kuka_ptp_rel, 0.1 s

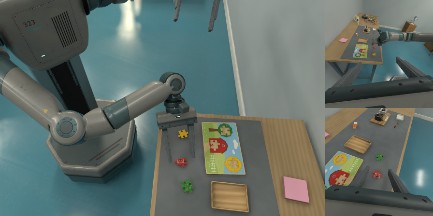R joints 67 -10 -75 75 -156 109 98, 694 115 840, 55 -30 -78, -48 -88 -1, 71. L joints -28 67 64 124 -58 80 -8, 405 431 1083, 49 -68 -55, -64 -71 30, 128. Torso joints 632. Camera 920 -164 1602, -45 39 -81, 65 76 0

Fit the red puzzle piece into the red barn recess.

R: PTP_REL {A1 0.56, A2 -0.52, A3 -0.88, A4 -1.30, A5 1.01, A6 -0.17, A7 1.67}
L: PTP_REL {A1 0.02, A2 0.04, A3 0.05, A4 -0.02, A5 0.04, A6 0.03, A7 0.04}
